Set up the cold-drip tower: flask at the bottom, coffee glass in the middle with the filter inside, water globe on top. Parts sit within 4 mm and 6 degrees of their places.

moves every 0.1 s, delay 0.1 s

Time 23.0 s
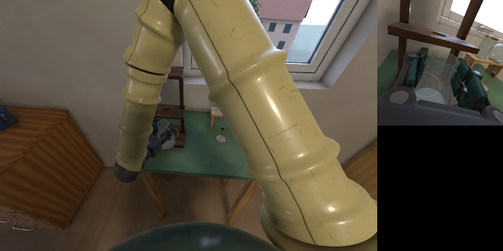C542 R474610369537509592593500463056e501494327

R503499530e510500507
R502500526e509501506
R501502516
R500505506
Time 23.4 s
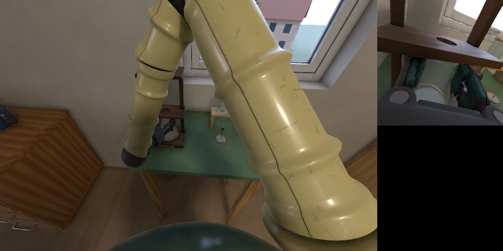C542 R475610382537509592593500463056e504495330

R500503501
hold
hold
R500501500500500500516
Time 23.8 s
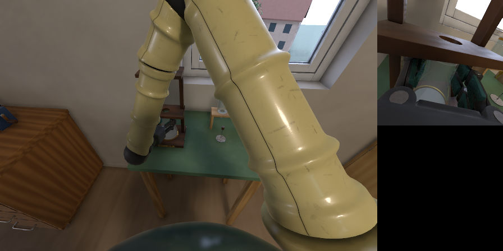C542 R475611382537509593593500463056e504496330

hold
hold
hold
R499499496
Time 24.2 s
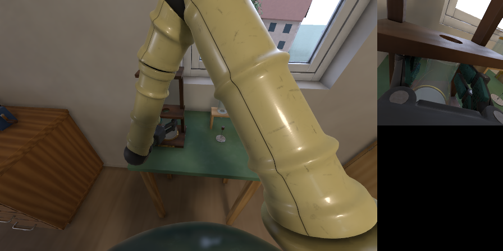C542 R475611382537509593593500463072e503496330

R496499490
R492500479e492500496
R487500466e486501493
R487499461498500501497e488499491
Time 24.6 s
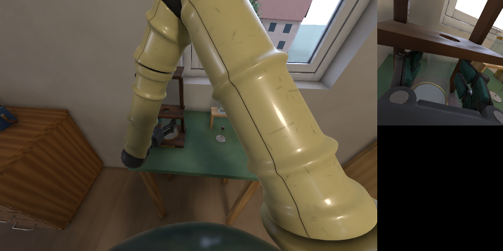C542 R472611375537509593593500463072e500496328

R491498463496501502500e497496494
R501495469493502504491e513490499
R510491477489503505500e533483503
R518484485485503506495e553477505
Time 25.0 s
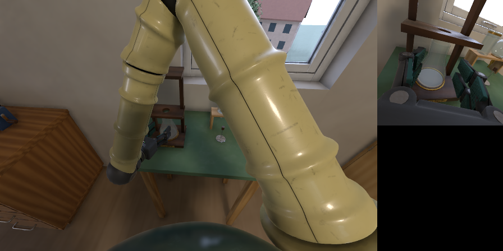C542 R471610360537519591592501462063e505492327

R523477491484503508500e570472505
R526471496484503508496e573466492
R527468501484503507500e567458471
R527466503484503507497e566461463
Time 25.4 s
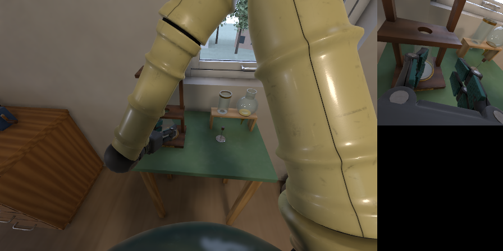C542 R480599357537543582591502458054e534477322

R528466505485504507500e576472472
R532468508485503507496e583488485
R539477513486503507500e586501494
R544487515487503506496e582510498
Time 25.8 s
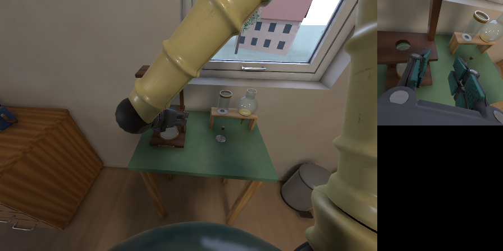C542 R494585360535564568589501454046e570470314

R547499517490502504500e572517500
R547508518493501503497e562520501
R546516517495501502500e552521502
R544521517496501502497e546522502
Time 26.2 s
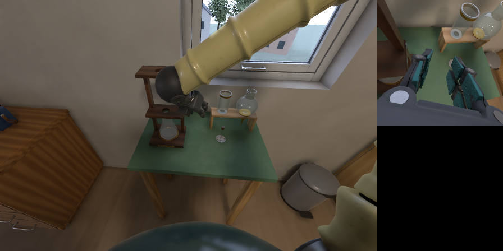C542 R515586368532576557587500451039e599478314

R542525517497501501500e541523503
R541526516498501500497e536523503
R537526515e531522503
R532524513500500500500
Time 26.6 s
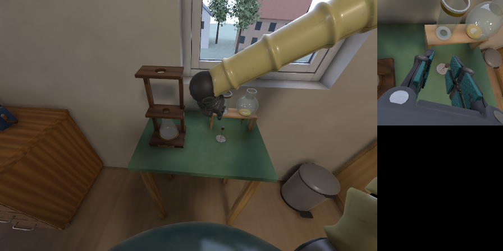C542 R534597375531579553587500450033e616489315

R523519510
R514512506
R506505503
hold
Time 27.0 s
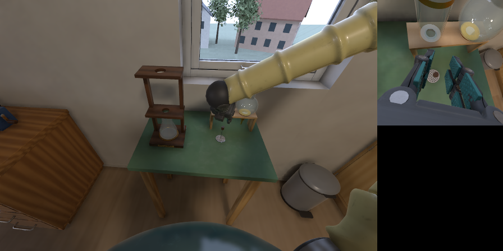C542 R543605379530579553587500450033e621493316

hold
hold
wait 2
R498499499
hold
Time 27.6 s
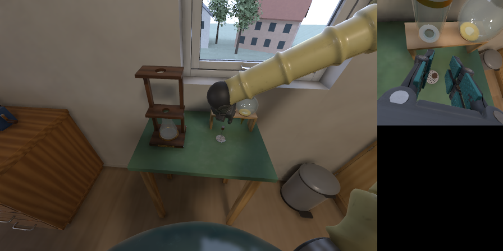C542 R543605379531579553587500450033e621493316

R499500500
hold
hold
R500504500
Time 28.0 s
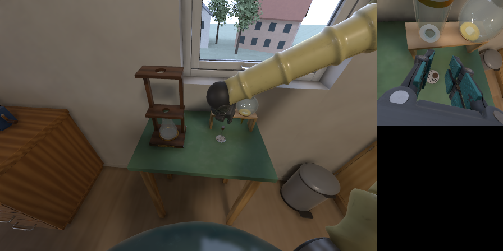C542 R543605379531579553587500450033e621493316

R500509500500500501500e502506506
R500514500e501509509
R500516500e498508510
R500514500
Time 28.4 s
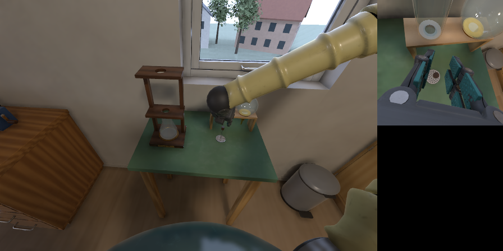C542 R543610379530579553587501450033e620496319

R499510499
R499506499
R500502500
hold
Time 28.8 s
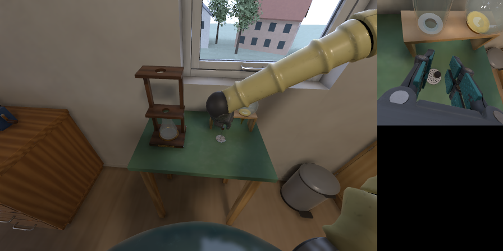C542 R543613379530579553587500450033e620497321

R500499500499500500477
hold
hold
hold
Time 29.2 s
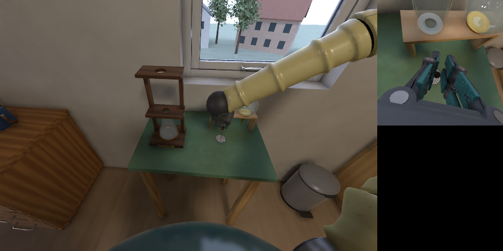C542 R543613379530579553587500450013e620497321

R499499499
R499494499
R500487500
R500477500e507493486
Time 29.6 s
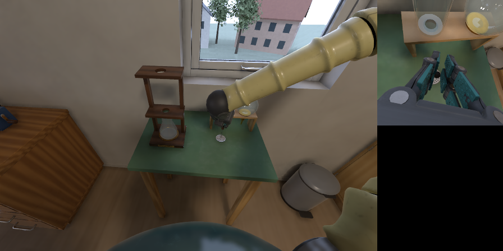C542 R543610379530579553587500450013e620495319

R500470500e508492483
R500474500e506492485
R500483500e503494491
R499492500e500497496
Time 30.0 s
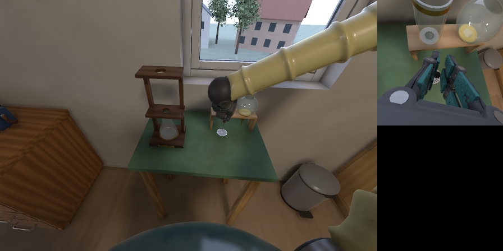C542 R543600379530580553587500450013e623492313

hold
hold
hold
R500492500501501500500
R501483501
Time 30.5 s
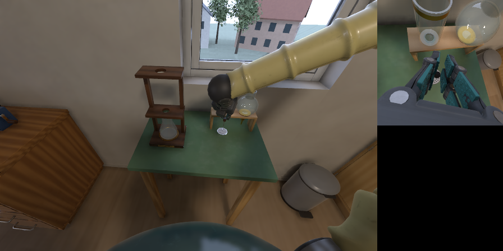C542 R543599379530579553587500450013e623492312

R501469502500502500500e505492485
R501458503500504500500e505490481
R502450505500505500500e503487478
R502448507500506499500e500486480
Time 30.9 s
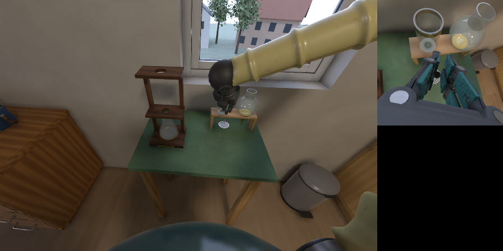C542 R544584380532579552585501447013e625487304

R502447511500507499500e495486484
R502451516500508500500e497495495
R502459523500510500500e496502509
R504471531500512499500e486499516
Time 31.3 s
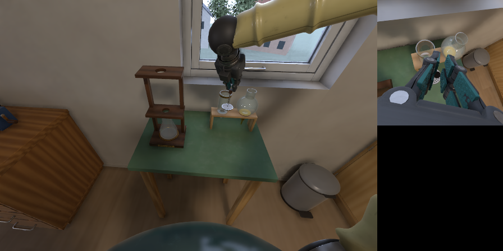C542 R545561386537580547578501437013e624485302

R504486538501513499500e477496519
R502497539501513499500e474497522
R502503531501509500500
R502506521501505500500
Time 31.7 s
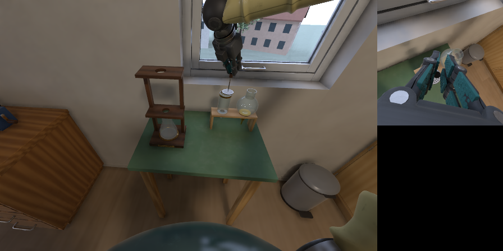C542 R547556401546580539565500424013e615484310

R502504509
hold
hold
hold
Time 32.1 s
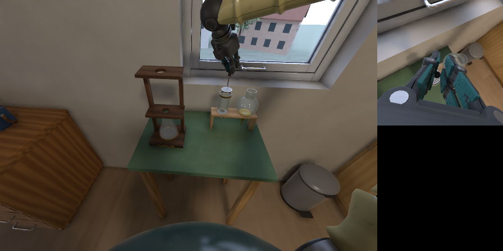C542 R547557405547579539563501422013e613484311

R499500500500501500500
R499500500
R499501500
R499504499
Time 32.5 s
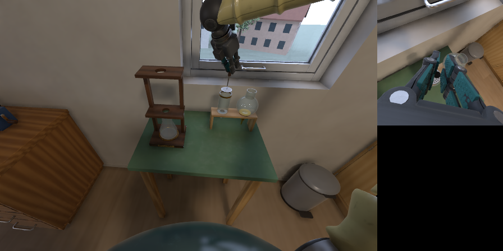C542 R547557405547580538562501422013e613484312

R499507498
R498509498
R499513499
R500518500e502506507
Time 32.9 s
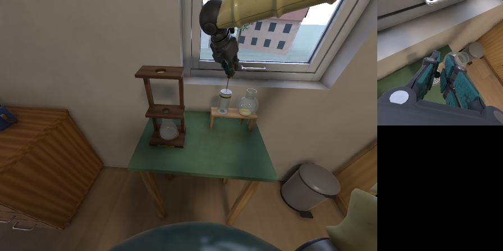C542 R547561405547579538562501422013e612484313

R500522500e502508509
R500525500e501507509
R499527499e500507509
R499528499e499508510
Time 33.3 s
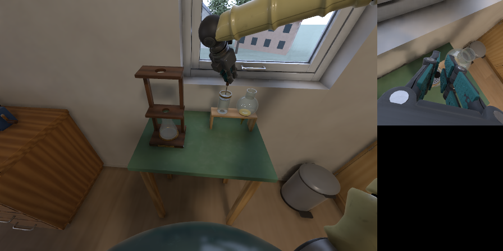C542 R547572405547579538562501422013e612488317

R500526500e499507509
R500523500e499507508
R499517500e500505506
R499512499
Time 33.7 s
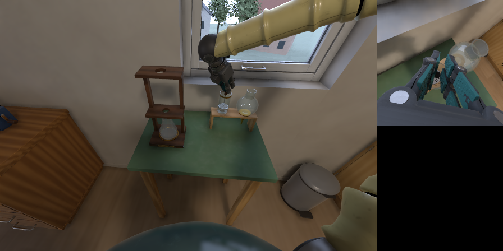C542 R547582405547579538562501422013e612491321

R499508499
hold
hold
hold
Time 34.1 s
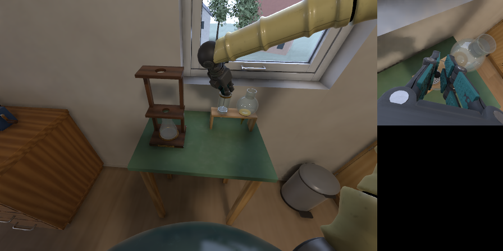C542 R547585405547579538562501422013e611491321

R500499500501500500514
R500500500501500500505
hold
hold
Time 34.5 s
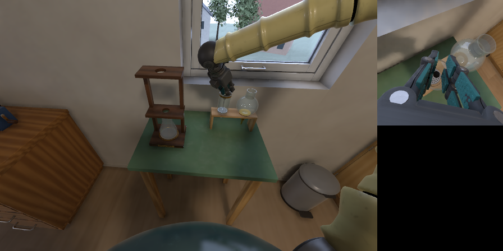C542 R547585405547579539562501422018e611491321

R500496500
R500491500
R499485498
R499480495501500499505e503494492
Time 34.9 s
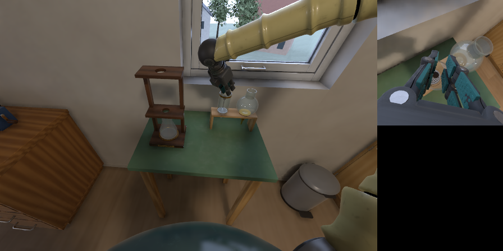C542 R547582404547579539562501422018e612490319

R500480489503499497512
R500484481505499494500
R497491474507498491512
R492499471509498489500e480482492
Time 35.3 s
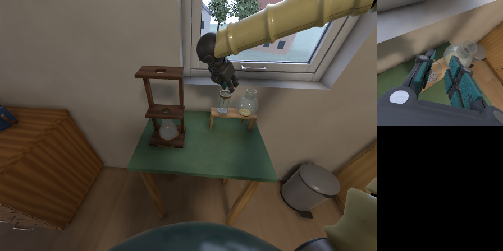C542 R546575397553572546564502423041e610484314

R488509472510498488510e470485500
R485518475511498487500e457487509
R483525483511498487512e448491519
R482528493510498488500e442498527
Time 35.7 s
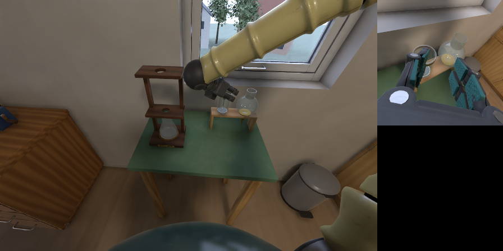C542 R540582386563552558567502426062e593478317

R485530504509498488513e443506530
R489529513509498489500e447512531
R492523516508498492505e459514526
R495514512505498495500
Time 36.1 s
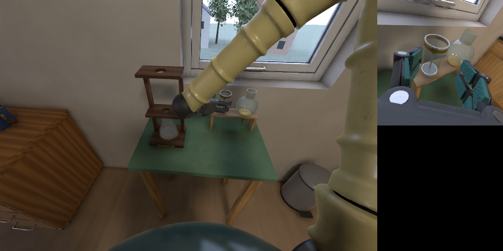C542 R535594390568533566569501428078e570483330

R498507507502499497500
R499502503
hold
R500500499500500500500
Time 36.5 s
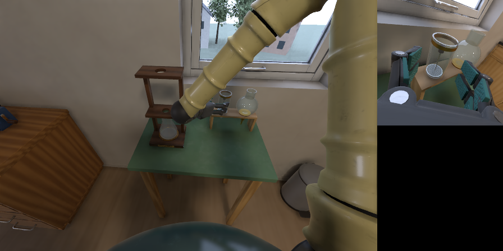C542 R535596393568530567570501428078e566484332

hold
R502500502
R504502505
R509504509
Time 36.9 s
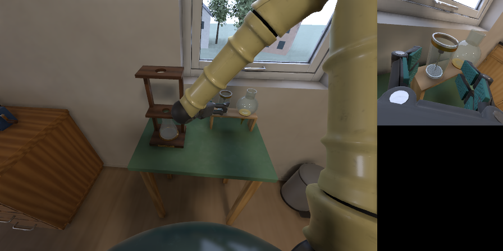C542 R536597394568530567570501428078e567484333

R514506514e511506505
R517508518e513508506
R518508518e512508505
R515506515e510506504
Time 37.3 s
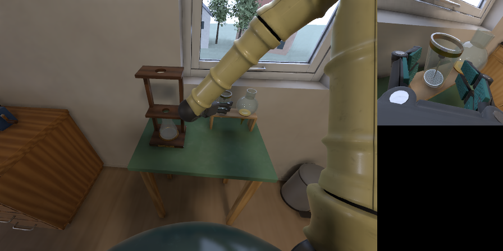C542 R543600401568530567570501428078e572487335

R510504510e507504503
R506502506e504503501
hold
hold
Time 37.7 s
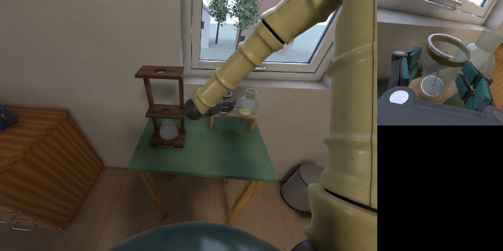C542 R546601404568530567570501428078e574488335

R499499499500500500470
hold
R500500500
hold
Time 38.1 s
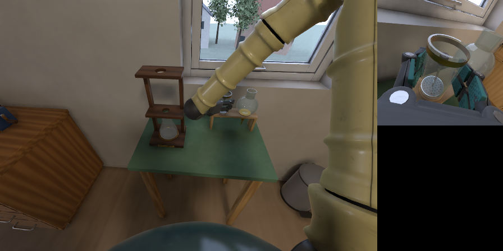C542 R546601404568530567570501428057e574488335

R500499500
R500494500
R500488500
R499478499e507488487
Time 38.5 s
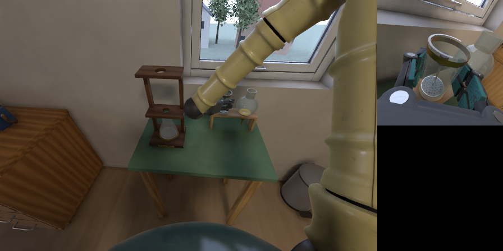C542 R546599404568530567570501428057e574487333

R499471499e510486483
R500475500e508488485
R500483500e504492490
R500492500
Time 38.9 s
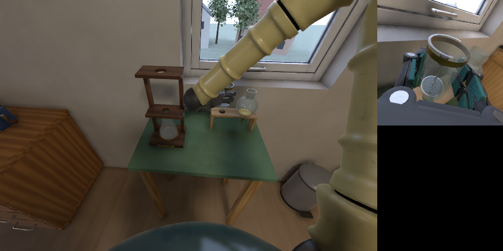C542 R546589404568530567570501428057e578482328

hold
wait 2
R499499500
R499499499
R496498495500499500500
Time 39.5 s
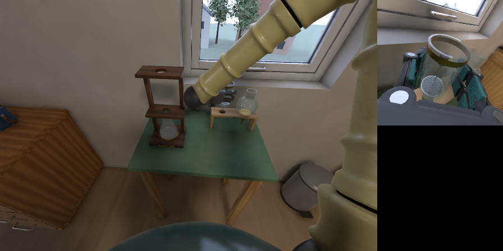C542 R546588404568530567570501428057e578481327

R491495489
R483491480500498500500
R476489473500496500500e491490490
R472487468501496500500e489489489
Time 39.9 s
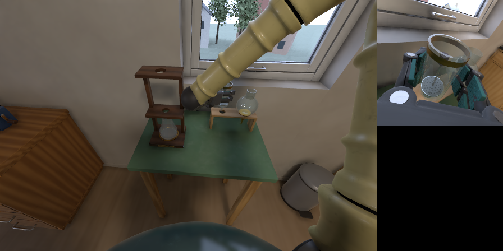C542 R540586397566530569572501431057e575478324

R470487466500496500500e484488488
R467487466500496499500e481487487
R465487466500496500500e479488487
R464489468500495500500e477489488
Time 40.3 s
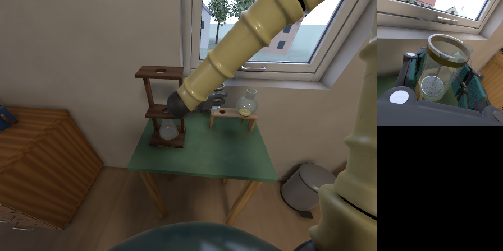C542 R527580383561530573576501436057e567472318

R463490470500495500500e475490490
R461492472500495500500e472493491
R459493474500495500500e470494492
R457495477500495500500e468496494
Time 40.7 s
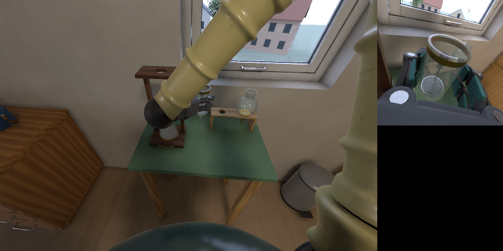C542 R510577369555530578581501442057e555469314

R455496480500495500500e468498495
R453495484500493500500e469499494
R452494487500492500500e473499494
R454492490500490500500e479499495
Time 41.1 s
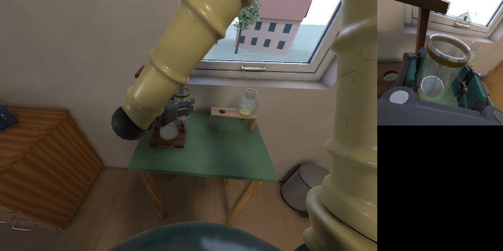C542 R490574361548530583586501450057e541468311

R459492495500489500500e486499495
R471493498500491500500e492499496
R482494500500494500500e497499498
R491496501
